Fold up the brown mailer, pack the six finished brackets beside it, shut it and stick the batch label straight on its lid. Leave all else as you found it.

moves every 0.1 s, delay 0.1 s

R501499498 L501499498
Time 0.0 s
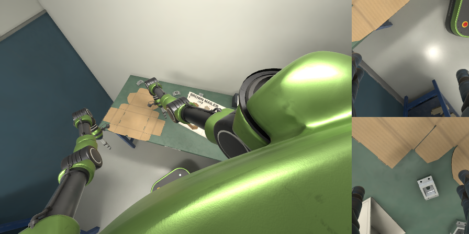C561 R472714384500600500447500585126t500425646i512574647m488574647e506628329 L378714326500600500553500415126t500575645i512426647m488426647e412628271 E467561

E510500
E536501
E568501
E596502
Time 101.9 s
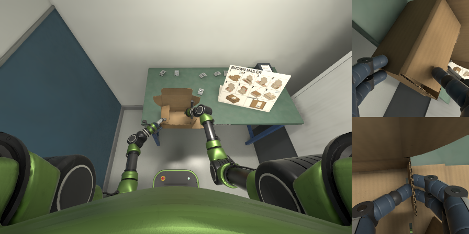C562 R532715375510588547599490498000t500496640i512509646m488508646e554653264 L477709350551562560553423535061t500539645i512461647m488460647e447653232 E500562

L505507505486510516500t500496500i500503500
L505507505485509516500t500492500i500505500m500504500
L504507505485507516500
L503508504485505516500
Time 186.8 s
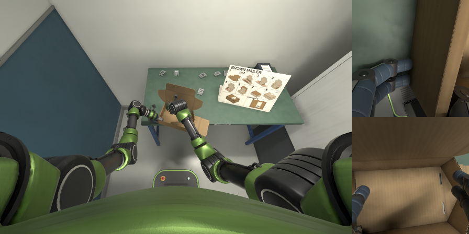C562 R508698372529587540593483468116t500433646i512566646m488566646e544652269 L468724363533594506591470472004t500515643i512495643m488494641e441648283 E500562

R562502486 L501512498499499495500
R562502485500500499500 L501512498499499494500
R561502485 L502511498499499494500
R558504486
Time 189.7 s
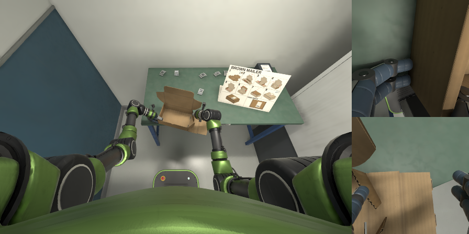C562 R551706363530586541594481471117t500432645i512566646m488566646e555655250 L468725363537593501590464474004t500515644i512495642m488495640e440646289 E500562

hold
Rt500502501
hold
Rt500502501
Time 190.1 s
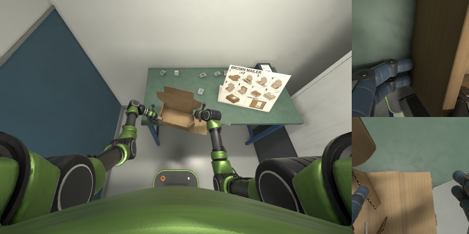C562 R551706363529586541594482471117t500432645i512566646m488566646e555655250 L468725363537593501590464474004t500515644i512495642m488495640e440646289 E500562

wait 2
R502505499498500497500
R501500499499500498500t500502501
R499495499499500499500
R496489499500500500500t500502501
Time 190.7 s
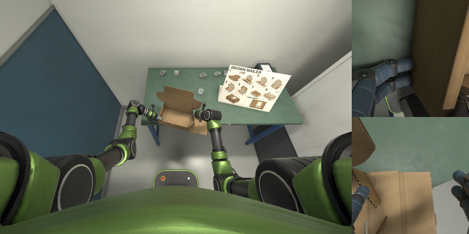C562 R551705362529586541594482471116t500433645i512566646m488566646e555655249 L468725363537593501590464474003t500515644i512495642m488495640e440646288 E500562

R488484500
R478481501500500500500t500499500
R464485505499500500500
R452490510t500499499
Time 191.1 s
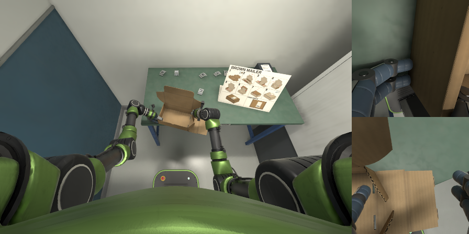C562 R546700362529586541594482471115t500434646i512566646m488566646e555655249 L468725363537593501590464475004t500515644i512495642m488495640e440646288 E500562

R443495514
R440497515
R438498515500500500500
R439498515
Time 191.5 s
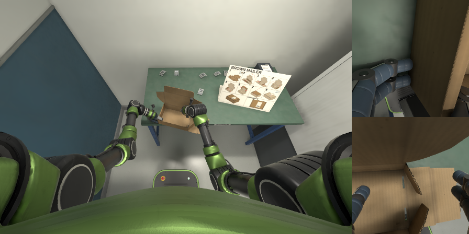C562 R528698367529587540594482471116t500433645i512566646m488566646e553654256 L468725363537593501590464475003t500515644i512495642m488495640e440646288 E500562

R439498515500500499500
R439498515
R441500515499500499500
R445503515
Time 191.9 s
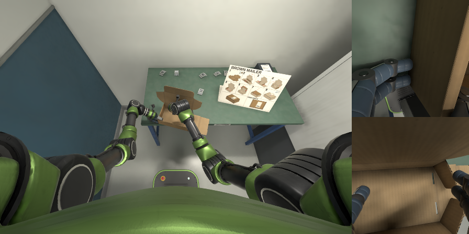C562 R507698372531586540594480471116t500433645i512566646m488566646e546652267 L468725363537593501590464475003t500515644i512495642m488495640e440646288 E500562

R457507512500500499500
R471511508
R485510504500499500500
hold
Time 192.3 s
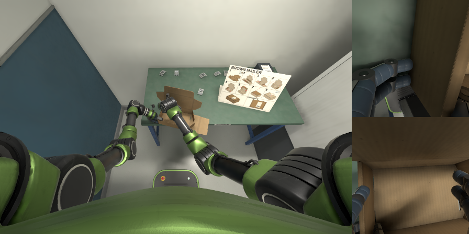C562 R493700376532586540593479471116t500433645i512566646m488566646e538648276 L468725363537593501590464475003t500515644i512495642m488495640e441646288 E500562

R499502500
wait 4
R501500500
hold
hold
R501502499
R501504499
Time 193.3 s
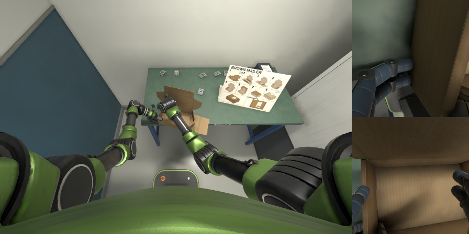C562 R492701377531586540594479472116t500433645i512566646m488566646e537648277 L468725363537593501590464475003t500515644i512495642m488495640e440646288 E500562

R502507498499500498500
R504509499499500496500
R506512499498500493500 L502510497500500501500
R509517498497500491500 L502510497501500502500
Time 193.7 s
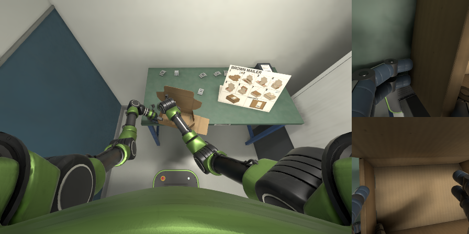C562 R492702376532586540593478472117t500432645i512566646m488566646e536648277 L468725363537593501590464475003t500515644i512495642m488495640e440646288 E500562

R511522497496500490500 L502511497501500503500
R512525497496500489500t500505502 L502511497501500503500
R511525496495501489500t500507503
Rt500509504
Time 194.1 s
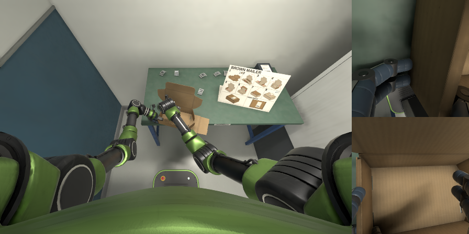C562 R493703378535585541593475472122t500427643i512566646m488566646e536648278 L468725364535594502591467474004t500515643i512495642m488494640e441646288 E500562

Rt500510505
Rt500512505
R510525497t500513505
Rt500514505
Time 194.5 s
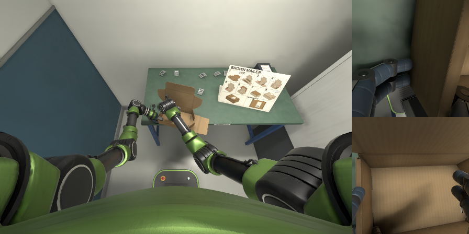C562 R493703378534585541593476472122t500427643i512566646m488566646e536648278 L468725364534594502591468474004t500515643i512495642m488494640e441647288 E500562

Rt500515505
Rt500516505
Rt500516505
Rt500517505
Rt500518505 Lt500486494i500507497m500506498
Rt500519506 Lt500499500i500501500m500501500
Rt500520506 Lt500501500i500499500m500499500
hold
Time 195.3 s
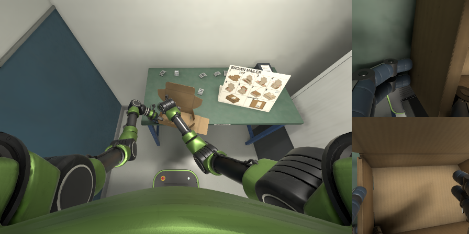C562 R492703378534585541593477472120t500429644i512566646m488566646e536648278 L468725364534594502591467474004t500516643i512494642m488495640e441647288 E500562

Rt500520505 Lm500499501
Rt500520505
Rt500521505 Lt500502502i500493504m500489507
Lt500499500i500495503m500491506
Rt500522505 Lt500495499i500498502m500494505
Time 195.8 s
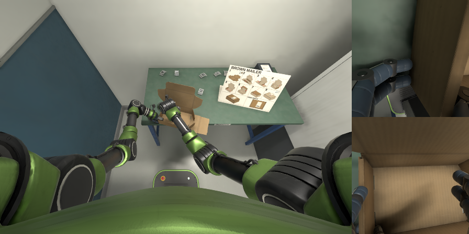C562 R492702378533585541593477472119t500430645i512566646m488566646e537648278 L468725364535594502591467474006t500518643i512494642m488495639e441647288 E500562

hold
Rt500523505 Lt500496499i500497502m500493505
Lt500497499m500492505
Rt500523505 Lt500498500m500494504
Rt500524504 Lt500499500i500499501m500498502
Lt500501500i500499500m500499500
Lt500502500i500497500m500498500
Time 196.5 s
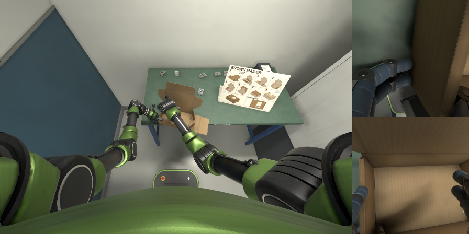C562 R492702378533585541593477472118t500431645i512566646m488566646e537648278 L468725364534594503591468474007t500518644i512494642m488495640e442647288 E500562

Rt500524505 Lt500503500m500496501
Li500496501
Rt500524505
Lt500503502i500495503m500495503
Li500494503m500494503
Lt500503502
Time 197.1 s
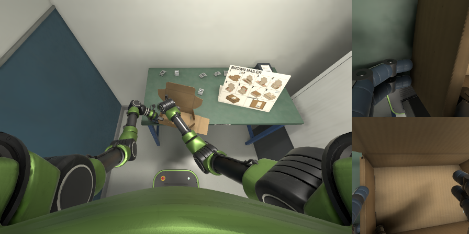C562 R492702378533585541593477472117t500432645i512566646m488566646e537648278 L468725364534594503591467474008t500520643i512494641m488495638e442647288 E500562

Rt500525505 Li500493503m500493504
Lt500504502i500493503m500493504
Li500492504m500492505
Lt500504502i500491504
Rt500526505 Lt500504501m500491505
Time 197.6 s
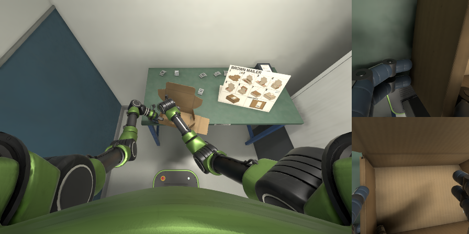C562 R492703378533585541593477472117t500432645i512566646m488566646e537648278 L468725364534594503591468474011t500522644i512493641m488494639e442647288 E500562

Li500490504m500490505
hold
Li500489504m500489505
Lt500499500i500489505m500489506
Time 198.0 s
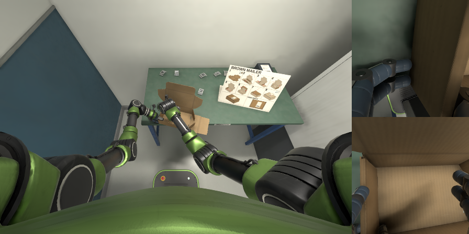C562 R492702378533585541593477472117t500432645i512566646m488566646e537648278 L468725364534594503591468473014t500525645i512493641m488494639e442647288 E500562

R514524496494501488500 Lt500498500i500488505m500488506
R512520497495501490500t500527505 Lt500497499
R510516497495501492500 Lt500497499i500487505m500487506
R508512497496501494500t500522504 Lt500496499m500487507
R506508498496501496500t500518503 Lt500496499i500487506m500487507
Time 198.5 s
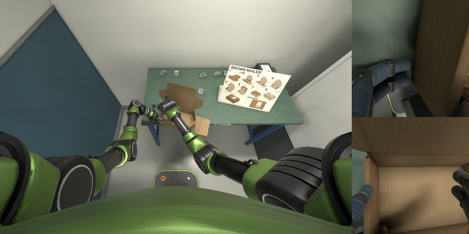C562 R492702377533585541593477472110t500439647i512566646m488566646e537648277 L468725363534594502591468474014t500525645i512493641m488493639e442647287 E500562

R504505498497501498500t500513502 Lt500495499i500487506m500486507
R502500499498501499500t500506501 Lt500495498i500486506
R501496500499500500500t500501500 L501510498500499500500t500495498m500486507
R504492499500500501500t500496500 Lt500495498
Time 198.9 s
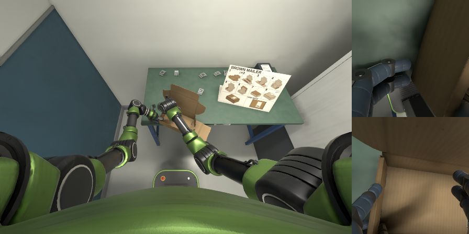C562 R492702376532586540594479472098t500451650i512566646m488566646e537648276 L468725363533594502591468474014t500523645i512492642m488493639e441647286 E500562

R514491496t500492499 Li500485506m500485507
R526496491t500486497
R539505487501500501500t500486496
R544516486 Li500484507m500484508
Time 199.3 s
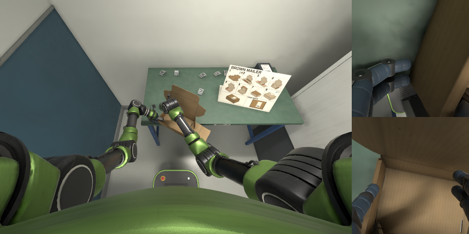C562 R496700375531586540594480472106t500443649i512566646m488566646e540650273 L468725362533594502591469474011t500521643i512492642m488493639e441647285 E500562

R540531487501500502500
R530540491
R520541494500500501500t500499500 L500511498t500498500m500484508
R512536497 Li500484506
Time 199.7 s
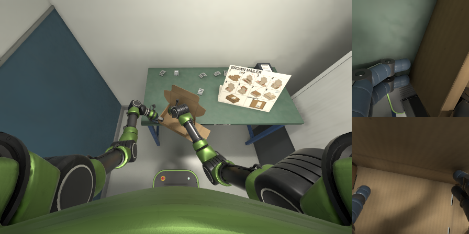C562 R509708370529587541594482472115t500434646i512566646m488566646e546653265 L468724363533594503591469474012t500521643i512491642m488492640e441647286 E500562

R507528499 Lm500484507
R503522499 Li500483506
R503516500500500498500 Lm500483507
R503512500499500496500 L500510498
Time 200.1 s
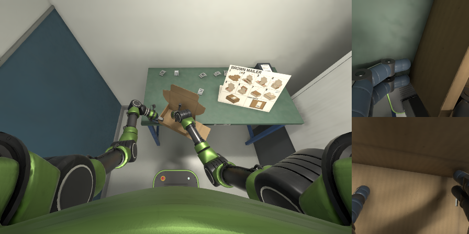C562 R513719369529587541594482472116t500433646i512566646m488566646e547653264 L468724363533594502591469474011t500521644i512492642m488492640e441647286 E500562

R503511500498500495500 L499507498t500499500
R504513499498500494500 L499504499500500499500
R504514499 L499500501501500500500i500484506m500484507
L499497504503500501500
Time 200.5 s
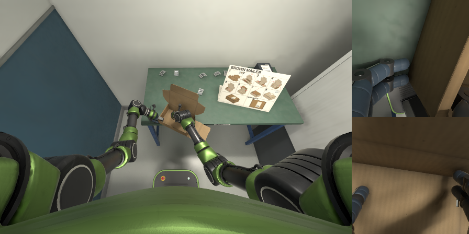C562 R513720370530586541594481472117t500432645i512566646m488566646e547653266 L468724363533594503591468474014t500521644i512489643m488491641e441647286 E500562

L502495509507499505500t500498499i500488504m500488505
Rt500502501 L506493514511499508500i500493503m500492503
L509493519516498509500i500499501m500496501
Ri500500501 L509492522520497507500t500499501i500497500m500486504
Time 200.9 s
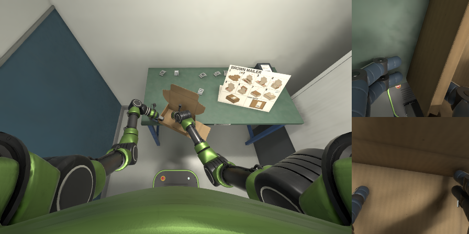C562 R513720370529586542594482472117t500432645i512566646m488566646e548653265 L469722365529595509593474472024t500520644i512478648m488481646e442649283 E500562

L509493523522497505500t500499502i500501499m500496502
L508493524522497504500t500501501i500505498m500501500
L507495524523497503500t500496499i500510498m500510497
L506496523523497502500t500491496i500511497m500512496
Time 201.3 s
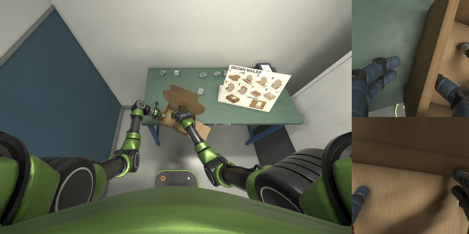C562 R513720370529586542594482472117t500433645i512566647m488566646e547653265 L472719373522592533595488471030t500523646i512479647m488475648e444651276 E500562

L506497523524498500500t500485494i500512496m500512496
R504513497496500494500t500503502 L505497523524499499500t500487495i500507497m500507497
R504513496 L504497524525499498500t500484494i500507497m500507497
Rt500506502i500502499 L502498521522498498500t500486495
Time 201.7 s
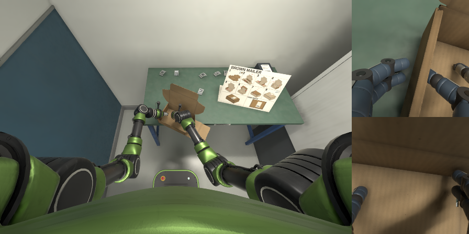C562 R513720371530586542594482471119t500430644i512564648m488566646e547653265 L475718379521580556595496470014t500521644i512491644m488488644e445652270 E500562

L500499516515498499500t500486495m500503499
Rt500507502i500502499m500499500 Lt500489496i500501500m500501500
Rt500511503i500498500m500496501 L497498507t500491498i500499501m500499501
Rt500514504i500495501m500493502 Lt500496500i500496502m500496502
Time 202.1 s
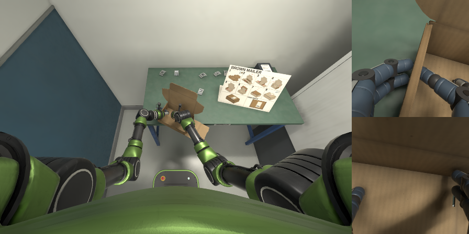C562 R513720371530586542594482470122t500426643i512564647m488566646e547653265 L477717384522568570596500470007t500517642i512495642m488491642e445653268 E500562

Rt500513504i500496501m500495501 Lt500505503i500487504m500491504
Rt500510503i500499500m500499500 Lt500506503i500494504m500494504
R502510493496503495500t500509503i500501500m500502500 Lt500503502i500500503m500500503
R499506491497509497500t500508503i500502500m500504500 Li500503501m500503501
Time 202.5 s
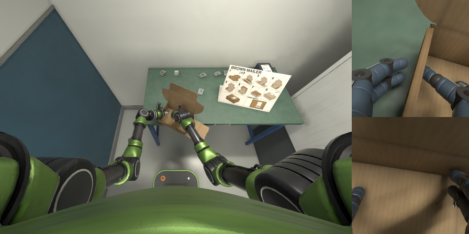C562 R513720371530586542594482470117t500427643i512562648m488560648e547653265 L476717385521567571596500471020t500523645i512487646m488485646e445653268 E500562

R495502490498514498500t500506502i500504499m500505499 L501500500500504500500i500505500m500505500
R493498490498516500500t500506502 L502500499500510500500t500498499i500506499m500506499
R494487489499513499500t500507502 L502500498500516500500i500506500m500506500
R497473486499508499500t500506502 L503501497500518500500m500505500
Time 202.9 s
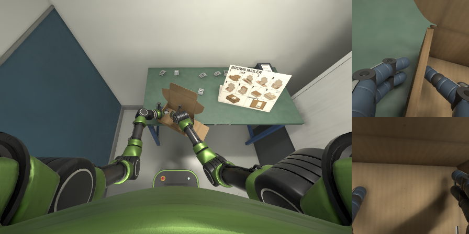C562 R512720368534587537589484457119t500429644i512565647m488565647e546653264 L477717385524567570594501467017t500524646i512491647m488489647e445652269 E500562

R502460483t500502501 L503500496500515499500m500505500
R507455479500501500500t500499500 Lt500493498i500505497m500504498
R513452476501501501500 Lt500485495i500511494m500508495
R517451474501501503500t500497499i500502500m500502500 Lt500478491i500516491m500513493
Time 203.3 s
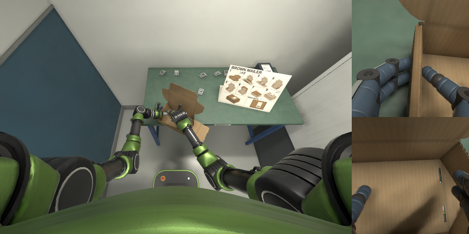C562 R512709362536587534586483451115t500434646i512566646m488566647e548654259 L478717383537567565587500451013t500524646i512494647m488494647e444651274 E500562

R522461479499503506500t500496500i500503500m500503500 L500500498500498501500
R526476488496507511500t500498500i500502500m500502500 L498500496500494501500t500483493i500514493m500511495
R529489497494511515500t500495500i500505500m500505500 L497500495500491500500
R531495501493512517500t500498500i500502500m500502500 L496500494500490500500
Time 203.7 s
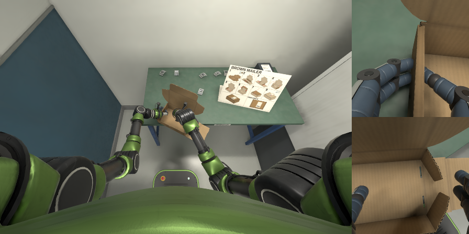C562 R518696355531589532585489449121t500431646i512569646m488569647e553655251 L477717383535567566588500453004t500518643i512497645m488496645e444651273 E500562

R531497501493513517500t500493499i500506499m500506499 L496500494500489500500
R531498501493513517500t500498500i500501500m500501500 L496499494500489500500
R531499501493513517500t500493498i500507498m500507498 L496499493500489500500
R531500501493512517500t500499500i500501500m500501500 L496499493500489500500
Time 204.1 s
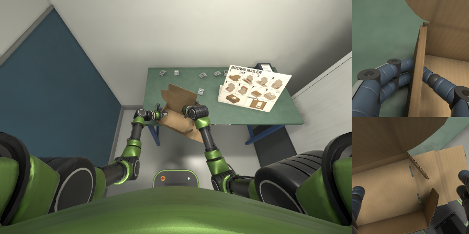C562 R528695355516596521578501437126t500425645i512574646m488574646e554655250 L476717381527567569593500464004t500517643i512498645m488496645e445653267 E500562

R531500501492512517500t500493496i500508496m500507496 L496500493500489500500t500484494m500513494
R530501501492512517500t500499499i500501499m500501499 L496499494501489500500
R530501501493513517500t500492495i500508495m500509495 L495500494501489500500
R530501501493513517500t500498499i500502499m500503499 L495499494501489500500
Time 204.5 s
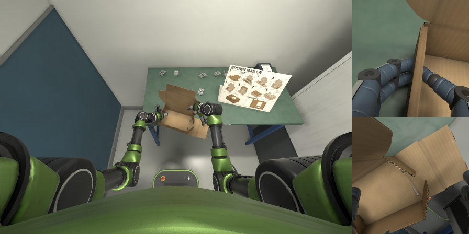C562 R538695356497599511566510426126t500420643i512579644m488578644e555655251 L474717380517567572597500476004t500517644i512497645m488496645e445654261 E500562

R530500500493513517500t500491494i500509494m500509494 L497500494500492500500
R529500500493512518500t500499499i500502499m500501499
R527502500493512518500t500492494i500508494m500508494
R523505501493512517500t500499499i500502499m500502499 L499499499
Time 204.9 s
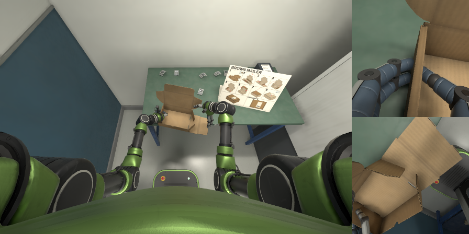C562 R548695356478597505551516416126t500414639i512585640m488585640e556654253 L473717378510567573599500486004t500517644i512497645m488496645e445654257 E500562

R516509502492512517500t500493495i500507495m500507495
R507513503492513517500t500498499i500502499m500502499
R500517504492513517500t500494496i500506496m500506496
R497518505493513517500t500499499i500501499m500501499
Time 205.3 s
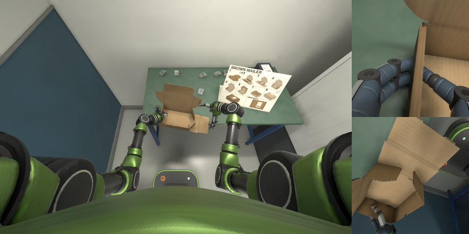C562 R553698357456590501532517407126t500409635i512590636m488590637e558654257 L472717378510567573599501486004t500517644i512497645m488496645e445654257 E500562

R496519505493512517500t500495497i500505497m500505497
R496519505493512517500t500498498i500502498m500502498
R496519505493512517500t500496497i500505497m500505497
R496519505493513517500t500496497i500505497m500504497
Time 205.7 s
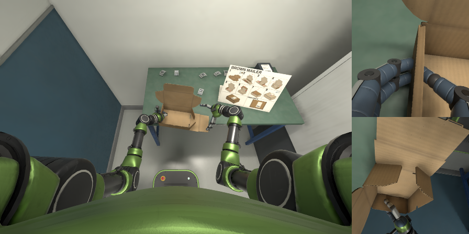C562 R552704358440580501517514403126t500405633i512594634m488594634e560654259 L472717378510567573599501486004t500518644i512497645m488496645e445654257 E500562

R496519505493513517500m500504497
R496519505493513517500
R496518505493513518500t500497498i500502499m500503498
R496518505493513517500
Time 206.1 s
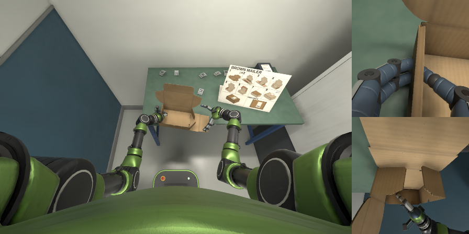C562 R550711361425566505500508400126t500401630i512599631m488597632e561653262 L472717378510567573599501486004t500518644i512497645m488496645e445654257 E500562

R497514503495510513500
R498508502497505507500
hold
hold
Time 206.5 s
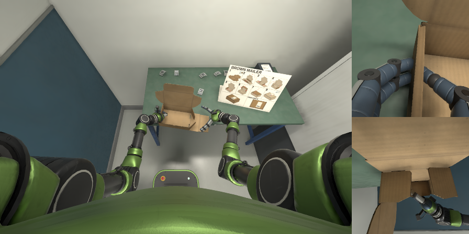C562 R549715362416553511487500401126t500399628i512600630m488599630e563652265 L472717378510567573599501486004t500518644i512497645m488496645e445654256 E500562

hold
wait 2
R499499498
R498498498
hold
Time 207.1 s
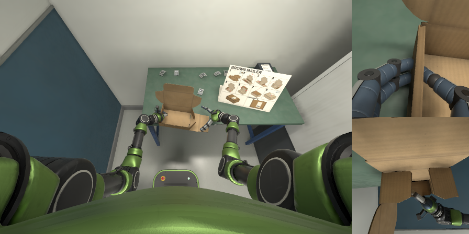C562 R549716362416553511487500401126t500399628i512600630m488599630e563652265 L472717378510567573599501486004t500518644i512497645m488496645e445654257 E500562

hold
hold
R497500498t500499499i500501499m500502499 Lt500485494m500511494
R485501496502502500500 Lt500493497i500507497m500506497
R471503493505504500500i500502499m500502499 Lt500501500i500499500m500500501
